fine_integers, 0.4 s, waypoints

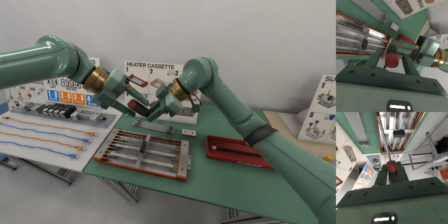R 462 12 195, 4 71 -71, -100 5 0, 27. L 462 49 230, -3 -66 -75, -5 -75 66, 59. Base. Head -8 43. Camera 172 -11 471, 73 -10 -68, -13 -99 0
46237,1174,19502,-17101,17912,7070,2657,46197,4884,23037,24156,-691,-177,5895,0,0,0,-1320,7458

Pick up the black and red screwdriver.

46236,1190,19509,-17099,17914,7079,1665,46181,4296,22382,24137,-689,-146,5895,-1,-7,-2,-1295,7465
